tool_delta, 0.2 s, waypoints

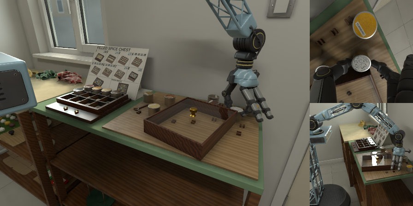R 352 323 687, 1 100 -4, 43 -4 -90, 52, tips 0 -39 176, 30 123 158, 0 36 178, -30 125 157. Base. Camera 381, 0 40 92, 100 0 0

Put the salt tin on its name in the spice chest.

R500500500500500500481t500529490i500494505m500457482r500493506 B500500500
